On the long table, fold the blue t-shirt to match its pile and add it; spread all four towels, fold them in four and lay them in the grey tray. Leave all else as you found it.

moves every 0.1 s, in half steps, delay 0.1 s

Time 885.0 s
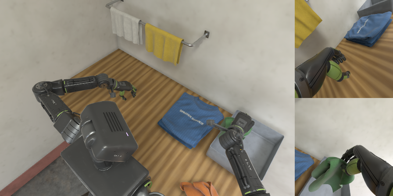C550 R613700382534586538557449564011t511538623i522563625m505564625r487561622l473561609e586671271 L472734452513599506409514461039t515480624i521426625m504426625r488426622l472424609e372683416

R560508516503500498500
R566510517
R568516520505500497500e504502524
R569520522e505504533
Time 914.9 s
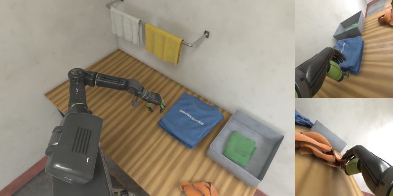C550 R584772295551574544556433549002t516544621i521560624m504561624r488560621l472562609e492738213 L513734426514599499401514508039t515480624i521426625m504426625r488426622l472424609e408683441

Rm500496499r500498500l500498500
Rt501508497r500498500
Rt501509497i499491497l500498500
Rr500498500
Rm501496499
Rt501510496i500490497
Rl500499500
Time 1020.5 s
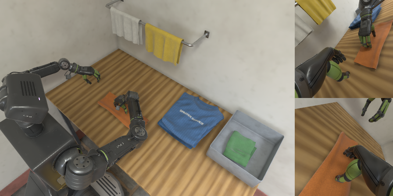C550 R456773457500600499425500566082t515499624i521595626m504595625r487595622l473594607e487712370 L408742493523597504404523482041t514481624i521425625m504425625r487424622l472422609e311700448

hold
hold
R499496496
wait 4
R501500497
R501502497
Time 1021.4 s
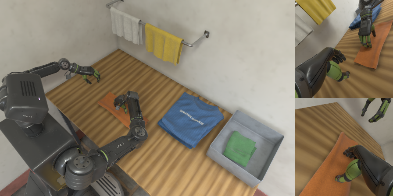C550 R456773456500600499425500566082t515499624i521595626m504595625r487595622l473594607e488712370 L408742493523597504404523482041t514481624i521425625m504425625r487424622l472422609e311700448

hold
R499500498
R499502498
hold
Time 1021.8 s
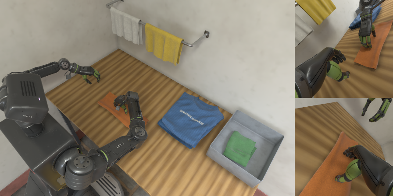C550 R456774456500600499425500566082t515499624i521595626m504595625r487595622l473594607e487713370 L408742493523597504404523482041t514481624i521425625m504425625r487424622l472422609e311700448

R501500497
R501500497t500505501i500499500m500499500r500495500l499498501
R499502496t500511501i500496500m500497500
Rt501516501i500493501m500496500
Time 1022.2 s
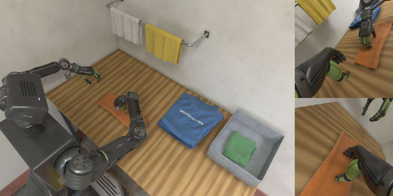C550 R456774456500600499425500566077t515502625i521594626m504595625r487592622l472593608e487713370 L408742493523597504404523482041t514481624i521425625m504425625r487424622l472422609e311700448

R501502497t501515500i500493501m500496500l500499500
Rt501509499m500496500r500497500l500497501
R501502497t500503499i500497499m500496500r500495500l500496501
Ri500497499m500496500r500494500l500495501
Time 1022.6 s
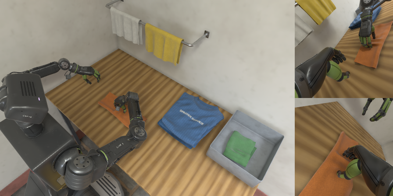C550 R456774457500600499425500566060t516514624i521589626m504590625r487588622l472590609e487713370 L408742493523597504404523482041t514481624i521425625m504425625r487424622l472422609e311700448

R499504496t500499500m500496500r500494500l500495500
Ri500497500m500496500r500495500l500495500
Rr500496500
Rt500499500r500498500l500499500
Rt500496500i500501500m500501500r500503500l500504500
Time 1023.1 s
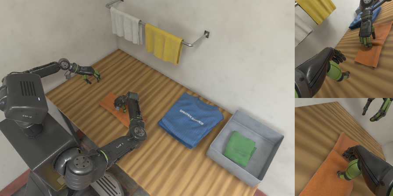C550 R455775457500600500425500566058t515513624i521586625m504586625r487582622l472584609e487713370 L408742493523597504404523482041t514481624i521425625m504425625r487424622l472422609e311700448

Rt500492500i500503500m500503500r500507500l501505500
Rt500491500i500504500m500504500r500508500l501506500
Rt500491500i500504500r500507499
Rt500493500m500503501r500505499l500503499
Rt500495500i500502500
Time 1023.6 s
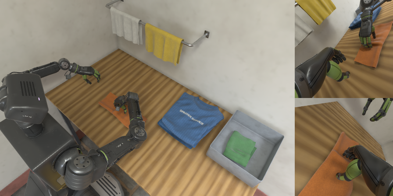C550 R455775456500600500425500566071t515504624i521589626m504590625r487591621l473589609e487713370 L408742493523597504404523482041t514481624i521425625m504425625r487424622l472422609e311700448

Rt500496500i500502500r500501500
R502504496t500504500i500499500m500499500r500493500l499498500
Rt500512500i500495500m500497499
Rt501519499i499491500m500495499
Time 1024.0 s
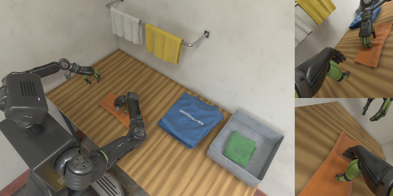C550 R456775456500600500425500566070t515505624i521589625m504590625r487587621l473585610e487714370 L408742493523597504404523482041t514481624i521425625m504425625r487424622l472422609e311700448

Rt501519499i499490500m500495500l499501499
Rt501517498i500490499m500493500r500495500l499499499
Rt500509499i500492499m500493500r500493501l499496498
Ri500493500m500493500r500491500l499495498
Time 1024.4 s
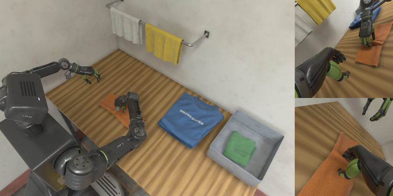C550 R456775457500600500425500566042t516524623i521579625m504582625r487582621l473581611e487714370 L408742493523597504404523482041t514481624i521425625m504425625r487424622l472422609e311700448

Rt500500501m500495500r500492500l500495498
Rt500499500i500498500r500495500l500498499
Rt500496501i501500500r501500500l500501500
Rt500492501i500502500m500500501r500504500l500504500
R501504494t500491501i500503500m500501501l500505500
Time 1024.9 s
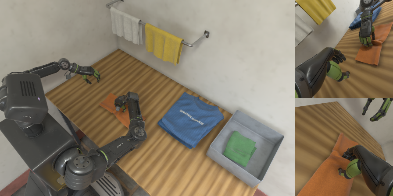C550 R456775457500600500425500566041t515522624i521576625m504578625r488576621l472578609e487714370 L408742493523597504404523482041t514481624i521425625m504425625r487424622l472422609e311700448

Rt499491501r500504500
Rt500493500i500503500r500503500
Rt500494500
Rt500495500
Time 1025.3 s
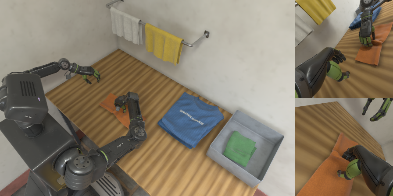C550 R456775457500600500425500566049t515515624i521578625m504579625r488580621l472581609e487714370 L408742493523597504404523482041t514481624i521425625m504425625r487424622l472422609e311700448

Rt500504500i500499500m500499500r500494500l500494500
Rt501512499i500495500m500497500r500493500
Rt501519497i500492499m500495499
Rt501518497i500492499l500498500
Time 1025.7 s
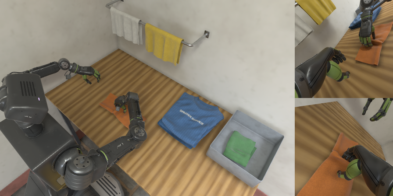C550 R456775457500600500425500566038t515523623i521575625m504576625r488574621l472576609e487714370 L408742493523597504404523482041t514481624i521425625m504425625r487424622l472422609e311700448

Rt501514497i500492499m500495499r500496500l500497500
Rt501507499i500493500m500495500r500496500l500495500
Rt500506499i500493499m500495500r500495500
Ri500494499m500496500r500496500l500496500
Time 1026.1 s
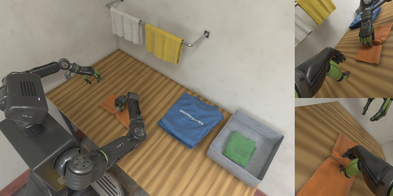C550 R455775457500600500425500566020t516534621i521569625m504571624r488570621l472571609e487714370 L408742493523597504404523482041t514481624i521425625m504425625r487424622l472422609e311700448

R501504494t500506499i500493499m500495500r500496500l500496500
Rt500506499r500496500
Rt501507499i500493499m500496500l500497500
Rt501507498i500493498m500496499r500497500l500497500
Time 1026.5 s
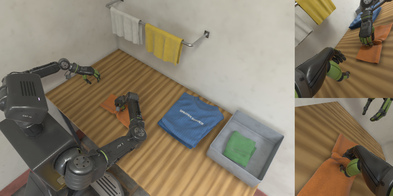C550 R455775457499600500425500566015t516536622i521566625m504567624r488565621l472567609e487714370 L408742493523597504404523482041t514481624i521425625m504425625r487424622l472422609e311700448

Rt501508498i500493499r500497500l500497500
Ri500493499m501496500r500497500l500497500
hold
R501506494t501508497i499493498m500496499r500497500l500498500
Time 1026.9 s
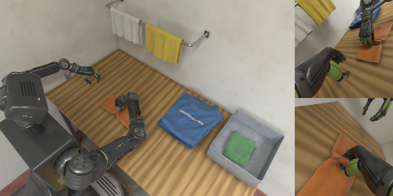C550 R455775457499600500425500566012t516537622i521564625m504565625r487563622l472564609e487714370 L408742493523597504404523482041t514481624i521425625m504425625r487424622l472422609e311700448

R501506494t501509497i499493498m500496499r500497500l500498500
R501504494
Ri500493498
hold
Rt501510497r500498500
hold
Rm500497499
Ri500492498l500499500
R502506496m500496499
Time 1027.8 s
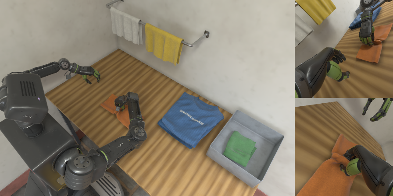C550 R455775457500600500425500566011t516538622i521563625m504563624r487561622l472562609e486714370 L408742493523597504404523482041t514481624i521425625m504425625r487424622l472422609e311700448

hold
R501504494r500498499
hold
Rt501511496
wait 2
R501492494
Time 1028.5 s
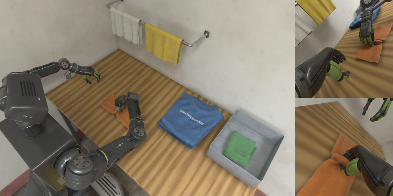C550 R455775457500600500425500566010t516537622i521563625m504563624r487560622l472561609e486714370 L408742493523597504404523482041t514481624i521425625m504425625r487424622l472422609e311700448

R501480494
R501470494
R501464497502500499500
R501460497l501499500
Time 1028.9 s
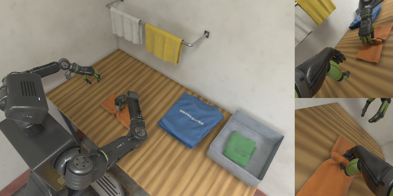C550 R456771456500600500425500566010t516538622i521562625m504562624r487560622l472561609e489711370 L408742493523597504404523482041t514481624i521425625m504425625r487424622l472422609e311700448

R501458497
R501452497
R499450496
R499448496
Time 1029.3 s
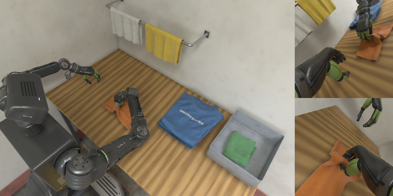C550 R456761456500600500425500566010t516538622i521562625m504562624r487560622l473560609e491708369 L408742493523597504404523482041t514481624i521425625m504425625r487424622l472422609e311700448

R501444497500502500500
R501440497499506498500e510466505
R502438496500510500500e516462502
R502438496500512500500
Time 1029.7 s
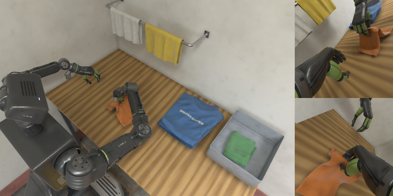C550 R456749457501600500427501568010t516538622i521562625m504562624r487559622l473560609e494701369 L408742493523597504404523482041t514481624i521425625m504425625r487424622l472422609e311700448

R502440496500512500500
R502440496500512500500 L501496497
R502444496500512500500
R502446496500510500500
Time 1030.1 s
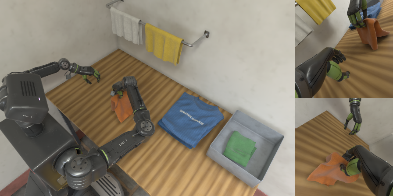C550 R457737456501600500433501574010t515538622i521562625m504562624r487559622l473560609e497695369 L408742493523597504404523482041t514481624i521425625m504425625r487424622l472422609e311700448

R502448496500510500500
R502452496500510500500
R502456496500510500500
R502460496500508500500
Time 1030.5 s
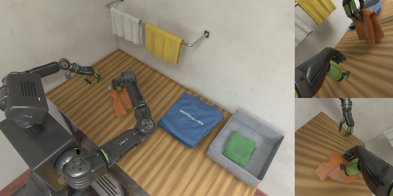C550 R457725456501600500440501580010t514538622i521562625m504562624r487559622l473560609e498689369 L408742493523597504404523482041t514481624i521425625m504425625r487424622l472422609e311700448

R504464495500506500500
R504466495500506500500
R502470496501506502500e503476501
R501482497500504500500e499482503
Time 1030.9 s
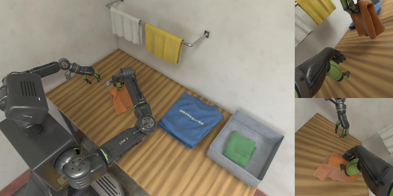C550 R458719456500600500444500583010t514538622i521562625m504562624r487560622l473560609e499685369 L408742493523597504404523482041t514481624i521425625m504425625r487424622l472422609e311700448

hold
hold
R501498497
hold
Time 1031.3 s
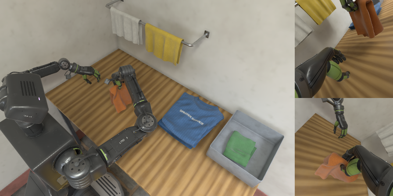C550 R458718456501600499444501583010t514538622i521562625m504562624r487560622l473560609e499684369 L408742493523597504404523482041t514481624i521425625m504425625r487424622l472422609e311700448

hold
hold
hold
hold
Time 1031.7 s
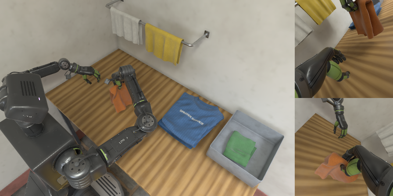C550 R458718456501600499444501583010t514538622i521562625m504562624r487560622l473560609e499684369 L408742493523597504404523482041t514481624i521425625m504425625r487424622l472422609e311700448

R513490487504508502500
R525482479507514503500
R531478475508516502500
R532476472508518502500i499492498
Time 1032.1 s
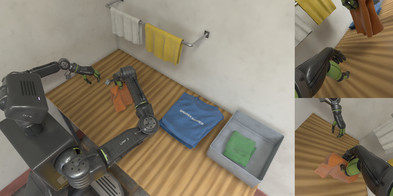C550 R461716454500600502450498587010t513538622i521562625m504562624r487560622l473560609e503684364 L408742493523597504404523482041t514481624i521425625m504425625r487424622l472422609e311700448

R534476471507520503500m500496499
R536476471507520503500r500498500
R542474470508522502500
R546474468509524503500t504511497
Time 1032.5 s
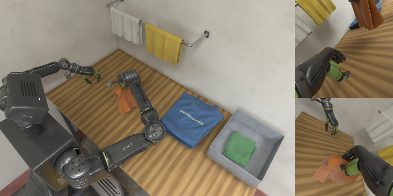C550 R469711449499600508464492593009t513538622i521561625m504563625r487559622l473560609e509683354 L408742493523597504404523482041t514481624i521425625m504425625r487424622l472422609e311700448

R550474463509526503500l500499500
R553474461509528503500
R557474460512530504500t504512496m500495498r500498500e524496439
R562478459512530504500i499492497e522496438
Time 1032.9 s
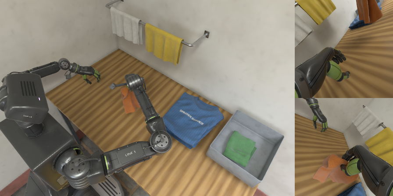C550 R482705441499598517486483598009t512538623i521561625m504563625r487558622l473559609e515683342 L408742493523597504404523482041t515481624i521425625m504425625r487424622l472422609e311700448

R565480457512530504500e520500432
R566482455514532503500
R567482456513534498500i500492498
R567486456512534497500
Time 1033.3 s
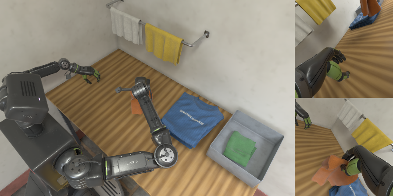C550 R495702433502597526507474596009t512538622i520561625m504562625r487558622l473559609e519683327 L408742493523597504404523482041t514481624i521425625m504425625r487424622l472422609e311700448

R566486459512532497500
R569488460512530497500l500499500
R567490461511530495500
R564490463511528495500
